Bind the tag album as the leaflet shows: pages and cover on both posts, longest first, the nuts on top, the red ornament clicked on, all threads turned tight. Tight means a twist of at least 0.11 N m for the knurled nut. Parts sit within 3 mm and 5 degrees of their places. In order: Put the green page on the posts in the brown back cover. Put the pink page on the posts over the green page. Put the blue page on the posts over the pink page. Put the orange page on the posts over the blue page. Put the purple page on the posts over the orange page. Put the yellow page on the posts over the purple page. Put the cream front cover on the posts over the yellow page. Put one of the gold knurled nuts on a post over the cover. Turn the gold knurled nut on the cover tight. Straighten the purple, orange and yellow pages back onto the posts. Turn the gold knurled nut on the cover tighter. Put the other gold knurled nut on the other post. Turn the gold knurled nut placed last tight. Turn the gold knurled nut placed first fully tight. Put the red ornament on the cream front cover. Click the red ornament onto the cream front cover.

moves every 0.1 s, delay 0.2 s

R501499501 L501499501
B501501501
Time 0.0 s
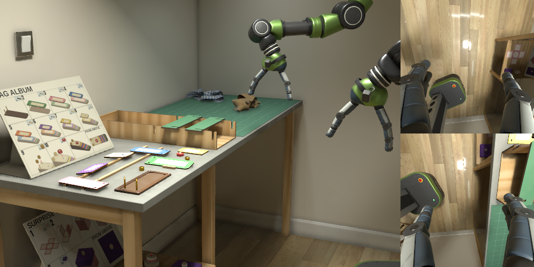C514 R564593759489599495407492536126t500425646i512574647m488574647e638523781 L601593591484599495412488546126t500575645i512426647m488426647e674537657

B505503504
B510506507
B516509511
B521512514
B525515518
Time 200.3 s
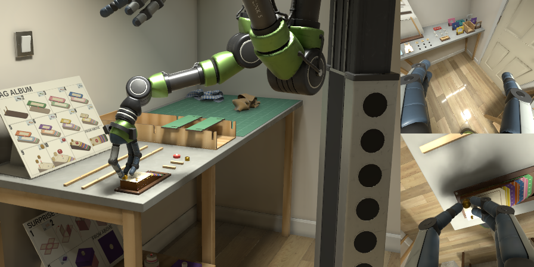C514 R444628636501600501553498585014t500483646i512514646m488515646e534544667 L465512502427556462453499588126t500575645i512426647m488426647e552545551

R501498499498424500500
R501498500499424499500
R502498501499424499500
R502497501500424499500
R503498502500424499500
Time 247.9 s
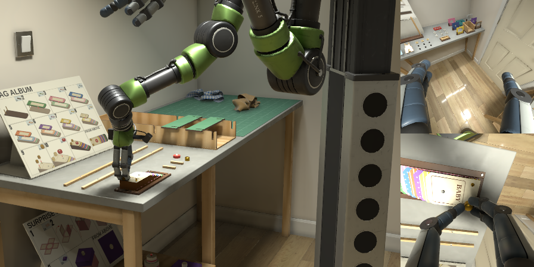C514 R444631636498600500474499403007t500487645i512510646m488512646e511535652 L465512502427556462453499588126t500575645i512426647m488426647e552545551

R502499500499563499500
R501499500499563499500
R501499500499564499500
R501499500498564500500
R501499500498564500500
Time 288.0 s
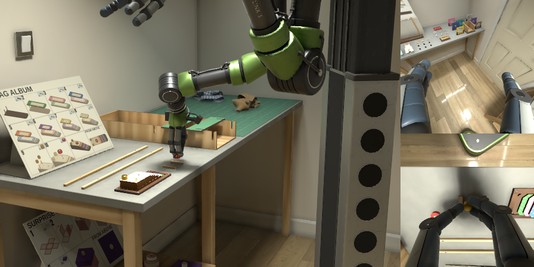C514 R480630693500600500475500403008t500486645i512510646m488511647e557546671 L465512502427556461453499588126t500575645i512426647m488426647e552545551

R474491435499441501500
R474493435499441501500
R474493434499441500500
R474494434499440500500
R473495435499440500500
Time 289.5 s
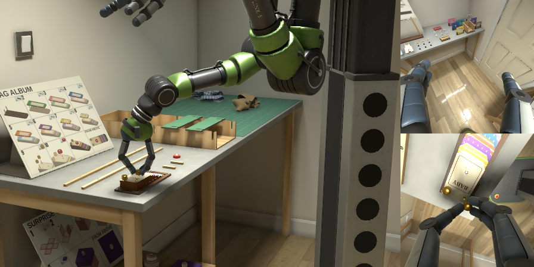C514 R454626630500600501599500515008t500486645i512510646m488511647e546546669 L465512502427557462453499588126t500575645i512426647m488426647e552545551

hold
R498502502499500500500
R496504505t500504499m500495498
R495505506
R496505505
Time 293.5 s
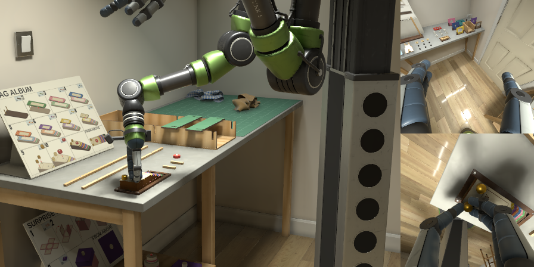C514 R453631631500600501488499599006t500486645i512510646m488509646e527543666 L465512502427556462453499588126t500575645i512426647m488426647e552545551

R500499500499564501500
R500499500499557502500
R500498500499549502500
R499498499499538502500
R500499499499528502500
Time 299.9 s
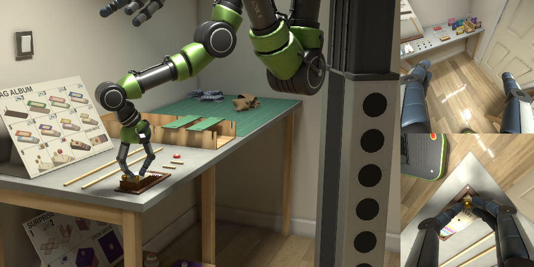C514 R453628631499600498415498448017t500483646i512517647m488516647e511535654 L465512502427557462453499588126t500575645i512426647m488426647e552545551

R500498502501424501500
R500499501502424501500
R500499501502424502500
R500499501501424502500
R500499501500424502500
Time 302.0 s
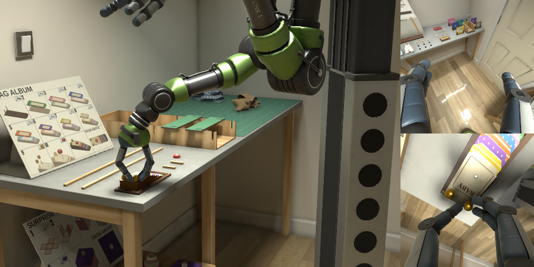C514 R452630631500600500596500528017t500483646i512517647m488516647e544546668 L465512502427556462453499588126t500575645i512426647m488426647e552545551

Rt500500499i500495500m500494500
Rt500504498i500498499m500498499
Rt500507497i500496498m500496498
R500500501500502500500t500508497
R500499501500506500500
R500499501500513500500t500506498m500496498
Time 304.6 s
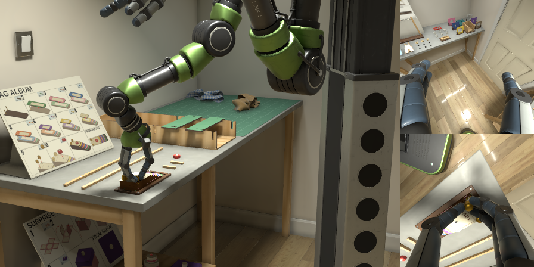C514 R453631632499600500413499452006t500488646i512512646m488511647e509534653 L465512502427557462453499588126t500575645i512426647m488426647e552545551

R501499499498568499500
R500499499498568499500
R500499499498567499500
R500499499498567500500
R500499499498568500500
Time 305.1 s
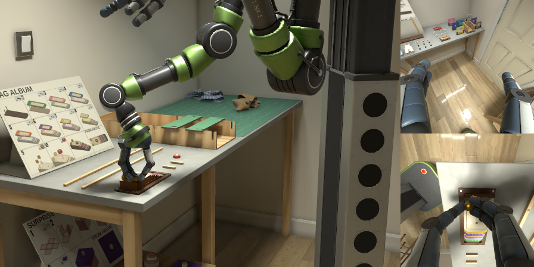C514 R453631631499600501408499540006t500488646i512512646m488510647e511536659 L465512502427557462453499588126t500575645i512426647m488426647e552545551

R499499499498568500500
R499499500498568500500
R499499500498568501500
R499499501498568501500
R499499501499567501500
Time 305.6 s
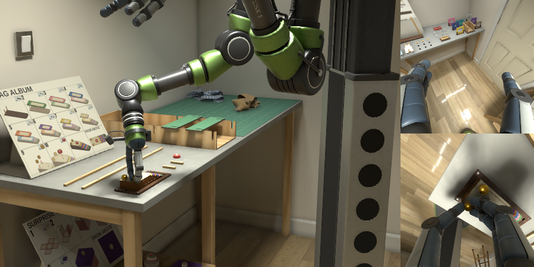C514 R453631631501600501476499597006t500487646i512512646m488510647e525542665 L465512502427557462453499588126t500575645i512426647m488426647e552545551

R499499501499564501500
R499499501499560502500
R500499501498553502500
R500499500498545502500
R499499500499534502500
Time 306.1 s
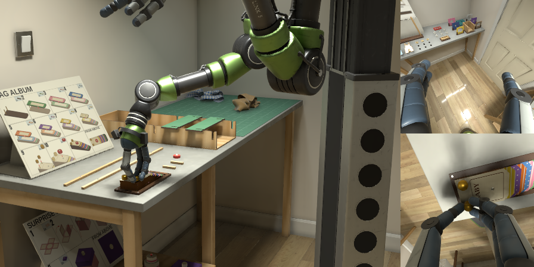C514 R453631631502600501565498576006t500487646i512511646m488510646e541545668 L465512502427557462453499588126t500575645i512426647m488426647e552545551

R500499500499524502500
R500499501500514502500
R500499501500507501500
Rt500507497m500499499
hold
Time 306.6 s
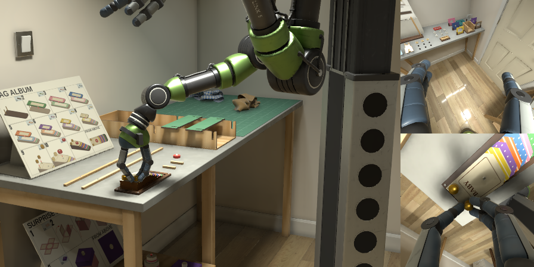C514 R452631631500600499586500552007t500487646i512512647m488510646e544546669 L465512502427557462453499588126t500575645i512426647m488426647e552545551

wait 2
R501499502500497500500t500505498i500497499
R501498502500492500500t500501500i500499500m500499500
R501496502500481500500t500499500i500501500m500501500
R501493501500468500500t500497500i500503500m500503500
R501491500500453501500t500496500i500504500m500504500
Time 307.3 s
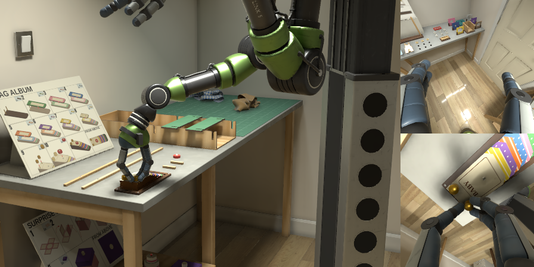C514 R452631631500600499585500553008t500486646i512513647m488511646e544546669 L465512502427557462453499588126t500575645i512426647m488426647e552545551

R501491499499441501500m500504500
R501493499499432501500
R501495499498427501500t500499499m500502500
R501497499498425500500
R501498499498424500500m500501500
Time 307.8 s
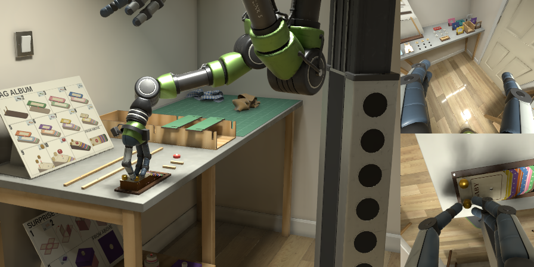C514 R453629631501600501538499593016t500482646i512516647m488515646e539545668 L465512502427556462453499588126t500575645i512426647m488426647e552545551

R501498500499424500500
R502498501500424499500
R503498501500424499500
R503498502501424499500
R503498502501424499500
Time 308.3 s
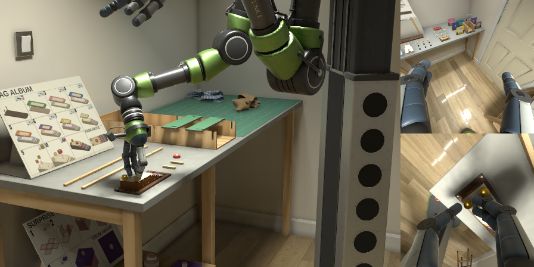C514 R453628631498600500439499580018t500482645i512517647m488516646e522541664 L465512502427557462453499588126t500575645i512426647m488426647e552545551

R502498502501424499500t500501500
R502498502501424499500
R502498502502424499500
R501499502502424500500
R501499502502425500500
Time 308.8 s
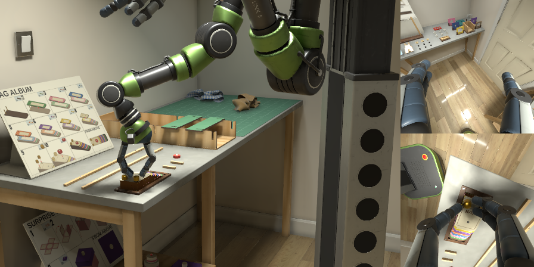C514 R453628631499600498401498488017t500482645i512517647m488516646e511536657 L465512502427557462453499588126t500575645i512426647m488426647e552545551

R501499502502424500500
R500499502502424501500
R500499502502424501500
R500499502501424501500
R500498502501424501500
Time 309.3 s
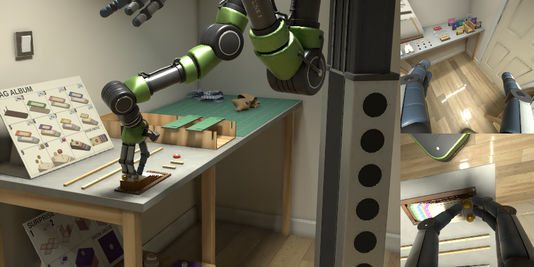C514 R453628631500600498460498408017t500483645i512517647m488516646e517538653 L465512502427557462453499588126t500575645i512426647m488426647e552545551

R500498502501424502500
R500499501501424502500
R500499500500424502500
R500500500500427502500
R500500500499430503500
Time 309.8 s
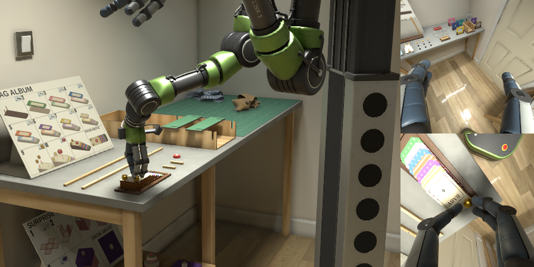C514 R453628632502600499559498419017t500483645i512517647m488516646e532543660 L465512502427557462453499588126t500575645i512426647m488426647e552545551

R499502500499436503500
R499503500499443503500
R498504499498456503500
R499506500499470503500
R499505500499482502500
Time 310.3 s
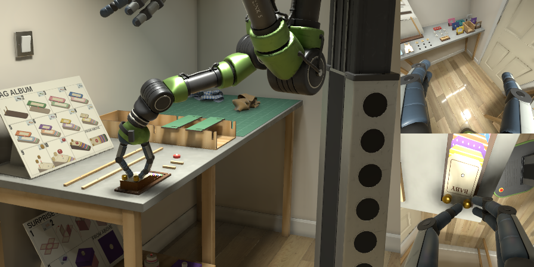C514 R453629631502600500600498500017t500483645i512517647m488516646e543545667 L465512502427556462453499588126t500575645i512426647m488426647e552545551

R500503501
hold
hold
hold
hold
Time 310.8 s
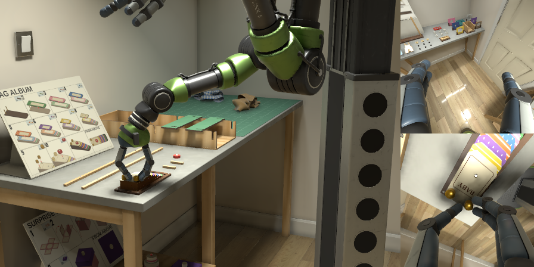C514 R452630631500600500596500527017t500483645i512517647m488516646e544546668 L465512502427557462453499588126t500575645i512426647m488426647e552545551

Ri500499500
Rt500505500i500494500m500495500
hold
R501500501i500494500
Rt500505500i500499499m500495500
Rt500502500i500497499m500499500
Rt500505498i500495498m500497499
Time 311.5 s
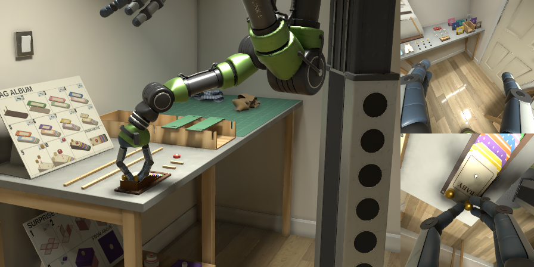C514 R452630631500600500596500527009t500487646i512513647m488512647e544546668 L465512502427556462453499588126t500575645i512426647m488426647e552545551

Rm500497498
Rt500503498i500496499
R501499501500503500500m500498499
R501499501500508500500
R501499501500517500500
R501499501500527500500
R501499501500537500500
R500499501500547500500
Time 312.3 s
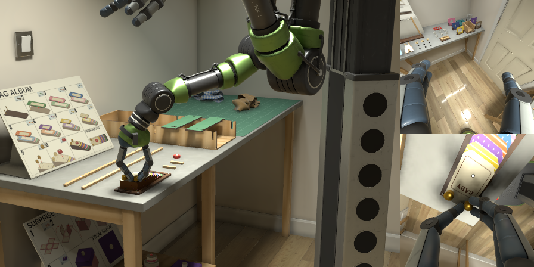C514 R452631631500600500599500517008t500487645i512512647m488512646e544546668 L465512502427557462453499588126t500575645i512426647m488426647e552545551

R500499502500555500500
R500500502500561501500
R500499502501564501500t500505498i500498499
R500499502501566501500m500497499
R501499502501567500500t500506498i500497499
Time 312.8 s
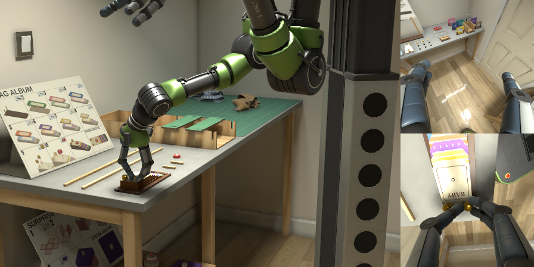C514 R453631632501600499582498443008t500487645i512511647m488512646e537545663 L465512502427557462453499588126t500575645i512426647m488426647e552545551

R501499501501567500500
R501499501501567499500
R501499501501566499500
R502499501501566499500
R502499501500566499500
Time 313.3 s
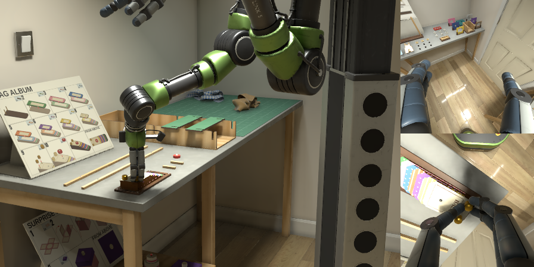C514 R453631632500600499514499401007t500487645i512512647m488512646e526541656 L465512502427556462453499588126t500575645i512426647m488426647e552545551

R502499500500567499500
R502499500500567499500
R501499500499567499500
R501499500499567499500
R501499500499567499500
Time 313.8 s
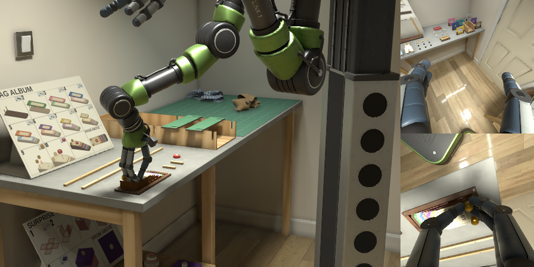C514 R453631632499600500430499429007t500488645i512512647m488512646e512536652 L465512502427557462453499588126t500575645i512426647m488426647e552545551

R501499500499567499500
R501499500499567499500
R501499500498567499500
R500499499498568499500
R500499499498568500500
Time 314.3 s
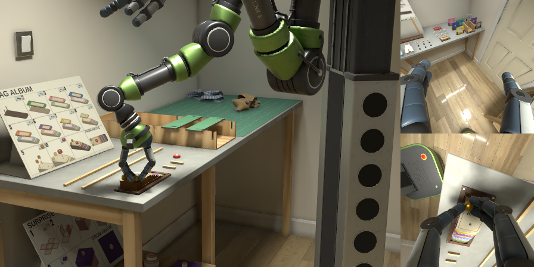C514 R454631631499600501401499512007t500488645i512512647m488512646e509535657 L465512502427557462453499588126t500575645i512426647m488426647e552545551

R500499499498568500500
R499499500499567500500
R499499500499567500500
R499500500499568501500
R499500501499568501500
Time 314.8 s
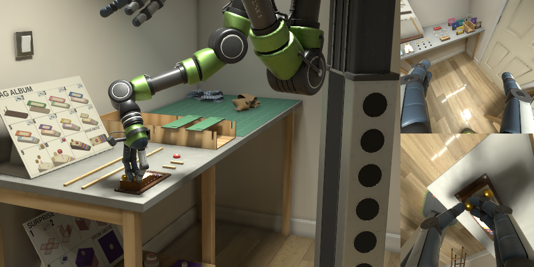C514 R453631631501600501449500586007t500487645i512512647m488512646e520540664 L465512502427557462453499588126t500575645i512426647m488426647e552545551

R500499501499568501500
R500499501498566502500
R500499501499563502500
R499499501499557502500
R499499501499551502500
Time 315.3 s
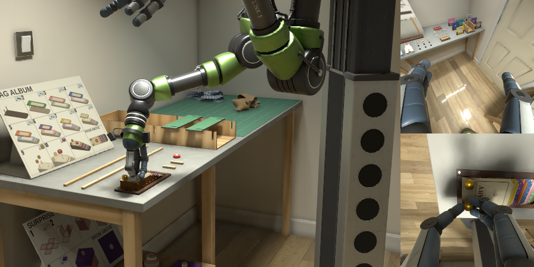C514 R453631631502600501537499593007t500487645i512511647m488511646e536545667 L465512502427557462453499588126t500575645i512426647m488426647e552545551

R499499501499541503500
R499499501499531503500
R499499501499520502500
hold
Rt500504499i500498499
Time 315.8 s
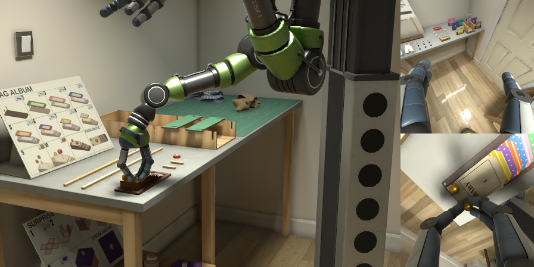C514 R453631631501600499583499555007t500487645i512511647m488511646e543546669 L465512502427557462453499588126t500575645i512426647m488426647e552545551

Rt500503499m500498499
Ri500498499
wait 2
R501499501500498500500t500501500i500499500m500499500
R501499501500495500500t500499500i500500501m500501500
R502497501501485500500t500498500i500502500m500502500
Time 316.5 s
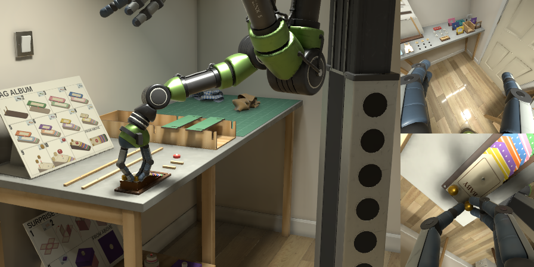C514 R452631631500600499587500550008t500487645i512512647m488512646e544546669 L465512502427557462453499588126t500575645i512426647m488426647e552545551

R502495500501473500500t500497500i500503500m500503500
R501493500500458501500t500497500i500504500m500503500
R501491500499445501500i500503500
R501492499499435501500
R501494499498429501500
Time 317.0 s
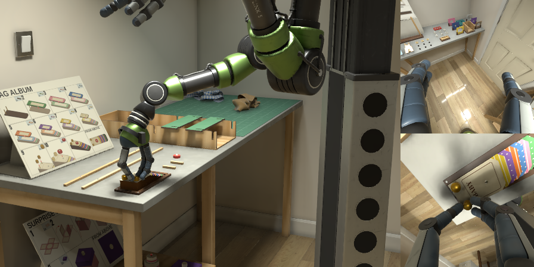C514 R453630631501600501571499570014t500484646i512514647m488514646e543546669 L465512502427556462453499588126t500575645i512426647m488426647e552545551

R500496499498426500500m500501500
R501497499498424500500
R501498500499424500500
R502498501499424499500
R502498501500424499500
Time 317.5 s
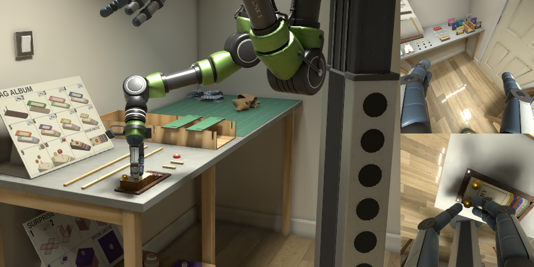C514 R453628631499600500485499599016t500483646i512516647m488516647e530544667 L465512502427556462453499588126t500575645i512426647m488426647e552545551

R503498502500424499500
R503498502501424499500
R502498502501424499500
R502498502502424499500
R501498502502424499500
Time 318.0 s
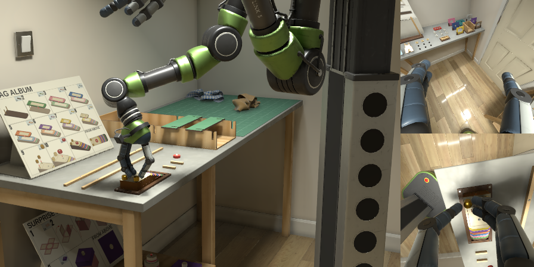C514 R453628631498600499407499537017t500483646i512516647m488516647e514538661 L465512502427557462453499588126t500575645i512426647m488426647e552545551

R501499503502424500500
R501499502501424500500
R501499502502424500500
R501499502502424501500
R500499502502424501500
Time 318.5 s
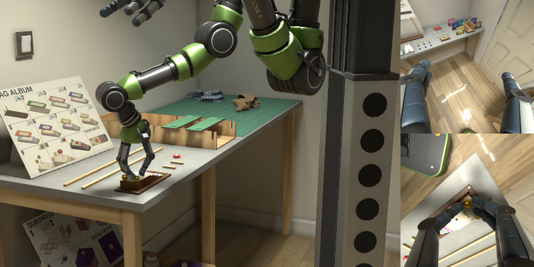C514 R453628632499600498421498439017t500483646i512516647m488516647e512536654 L465512502427557462453499588126t500575645i512426647m488426647e552545551

R500499502501424501500
R500499502501424501500
R500499502501424501500
R500499501501424502500
R500498500501424502500
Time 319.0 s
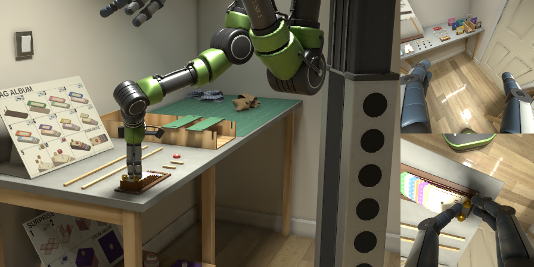C514 R453628632501600498513498401017t500483646i512516647m488516647e525541656 L465512502427557462453499588126t500575645i512426647m488426647e552545551

R500499500500426503500
R500500500499429503500
R499501500499433503500
R499503500499440503500
R498504500499450503500
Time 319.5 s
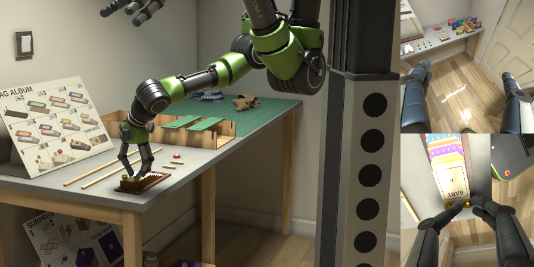C514 R453628631502600500592498460017t500483646i512516647m488516647e539545665 L465512502427556462453499588126t500575645i512426647m488426647e552545551

R499506500499465502500
R498505500499478502500
R500503501499488501500
hold
R501500501
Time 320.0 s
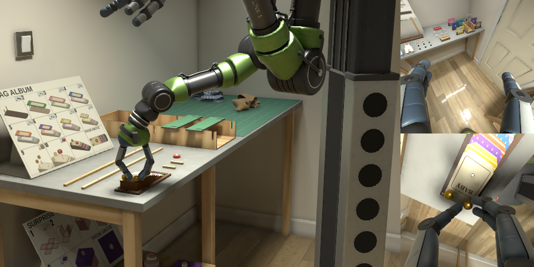C514 R452630631501600500597499523017t500483646i512516647m488516647e544546668 L465512502427557462453499588126t500575645i512426647m488426647e552545551

hold
hold
hold
Rt500505500i500494500m500495500
hold
R501500500t500505500i500494500m500495500
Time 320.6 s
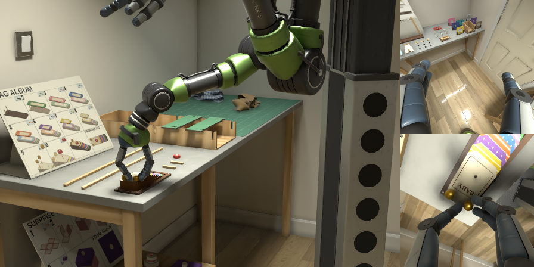C514 R452630631500600499596500527016t500483646i512516647m488516647e544546668 L465512502427556462453499588126t500575645i512426647m488426647e552545551

Rt500503500m500495500
Rt500503498i500496498m500498499
Rt500506497i500494497m500496498
R501499500500501500500m500497498
R500499500500506501500t500507498m500496499
R500499501500513501500m500496499
R501499501500523500500t500506498
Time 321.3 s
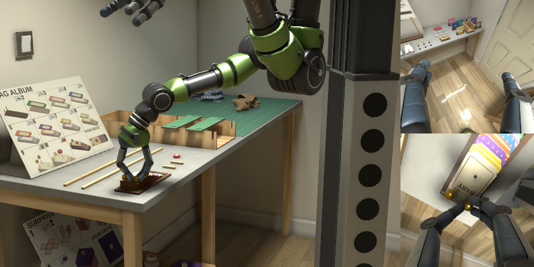C514 R452631631500600499596500527007t500487645i512511647m488512646e544546668 L465512502427557462453499588126t500575645i512426647m488426647e552545551

R501499501500533500500
R501499501500543500500
R500499502500551500500
R500499502500559500500
R501499502500563501500
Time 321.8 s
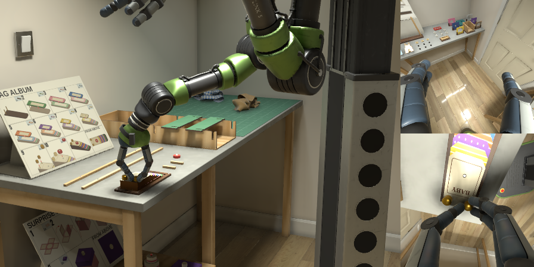C514 R453631631501600499599499488007t500487645i512511647m488512647e543545667 L465512502427556462453499588126t500575645i512426647m488426647e552545551

R501499502501566501500
R501499501501566500500
R501499501501567500500
R501499501501567499500
R501499501501567499500
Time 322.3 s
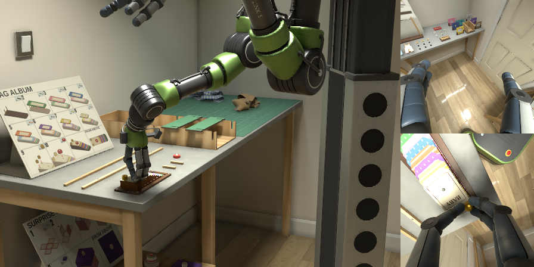C514 R453631632500600498555499416007t500487645i512511646m488512647e533544661 L465512502427556462453499588126t500575645i512426647m488426647e552545551

R501499501501567499500
R502499501500567499500
R502499501500567499500
R502499500500567499500
R501499500500567498500
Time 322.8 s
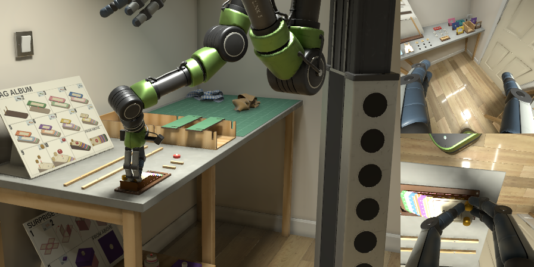C514 R453631632499600499467499406007t500488645i512511647m488512647e518538653 L465512502427557462453499588126t500575645i512426647m488426647e552545551

R502499500499566498500
R501499500499566499500
R501499500499567499500
R501499500499567499500
R501499500499567499500
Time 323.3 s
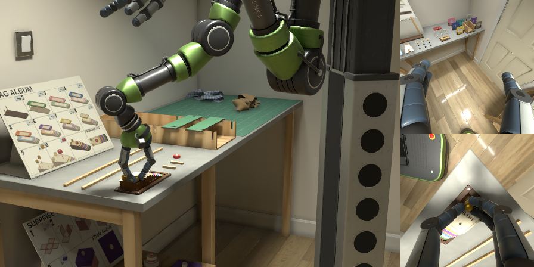C514 R453631631499600500405499469007t500488645i512511647m488512647e508534654 L465512502427557462453499588126t500575645i512426647m488426647e552545551

R501499500499567499500
R501499500499567499500
R500499500499567500500
R500499500499567500500
R500499500499568500500
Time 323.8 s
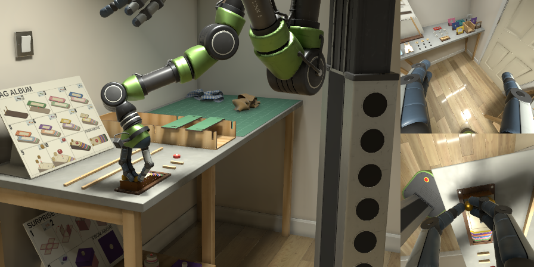C514 R453631631500600501417500556007t500488645i512511647m488512647e513538661 L465512502427557462453499588126t500575645i512426647m488426647e552545551

R500499500499568501500
R500499500499568501500
R500499501499567501500
R499499501499566501500i500496499m500495498
R499499501499564502500
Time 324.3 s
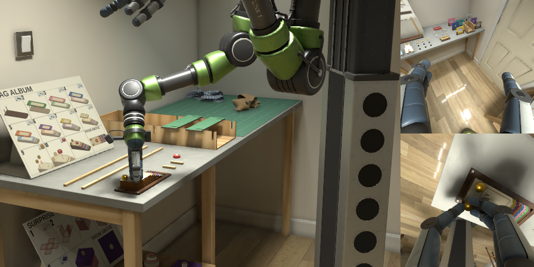C514 R453631631501600501495499600007t500487645i512511647m488511647e528543666 L465512502427557462453499588126t500575645i512426647m488426647e552545551

R499499501499560502500
R500499501499553502500
R499499501499545502500
R499499501500534502500
R500499501500524502500
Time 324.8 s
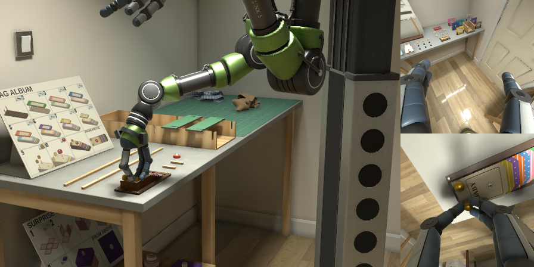C514 R453631631502600500570499572007t500487645i512510647m488511646e541545668 L465512502427557462453499588126t500575645i512426647m488426647e552545551

R500499500500514502500
Rt500504499i500498500m500498499
hold
R500499501
Rm500497498
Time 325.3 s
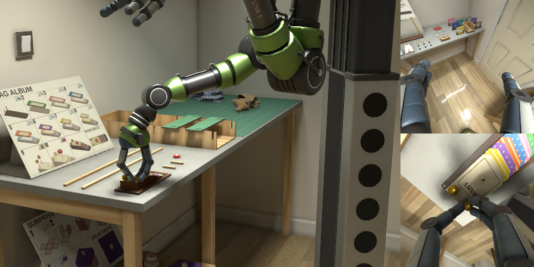C514 R453631631500600499586500550007t500487645i512511647m488511646e544546669 L465512502427557462453499588126t500575645i512426647m488426647e552545551

Ri500497499m500496498
hold
Rm500497499
R501499501500498500500t500502500i500499500m500499500
R501499501500494500500t500499500i500501500m500501500
R501497501500484500500t500498500i500502500m500502500
R502495500500472500500t500497500i500503500m500503500
R502492500500457500500t500496500i500504500m500504500
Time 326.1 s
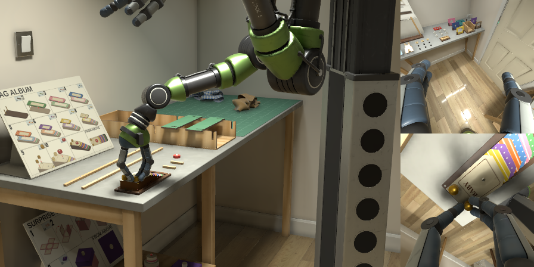C514 R452631631500600500585500553009t500486646i512512647m488512646e544546669 L465512502427556462453499588126t500575645i512426647m488426647e552545551

R501491500500444500500m500503500
R501492499499434501500t500498499m500501500
R500494499498428501500t500500499i500503500
R500496499498425501500i500502499
R501497499498424500500i500501499m500501500
